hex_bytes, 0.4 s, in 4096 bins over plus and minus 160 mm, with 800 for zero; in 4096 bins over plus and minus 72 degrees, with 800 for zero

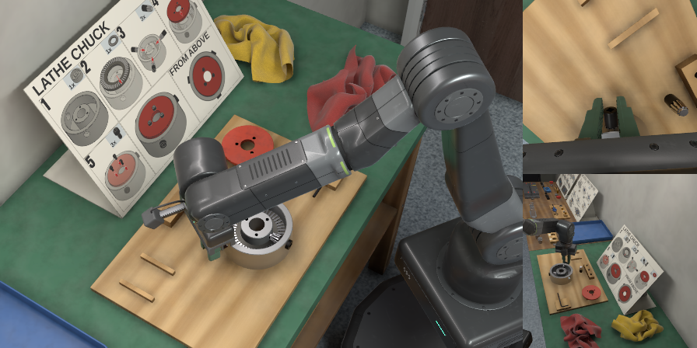R -95 1092 659, -1 100 0, -47 0 88, 17. Camera 1147, -1 80 60, 100 1 0

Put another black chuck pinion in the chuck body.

7877F97FC800800800FF3
